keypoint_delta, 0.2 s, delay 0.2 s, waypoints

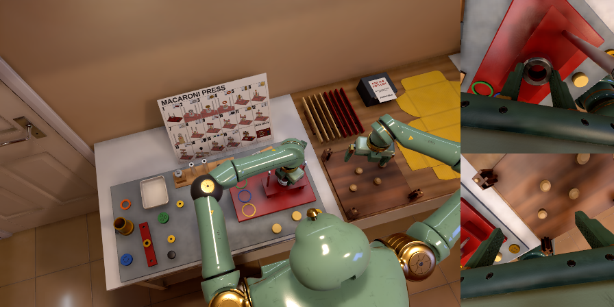R 412 1055 472, 0 100 -1, 99 0 -14, 110. L 141 1123 439, 0 100 0, 62 0 -78, 40. Base. Camera 1240, -5 90 43, 100 5 0

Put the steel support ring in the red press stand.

R501500501 L499501500492501511508501491 B500500500
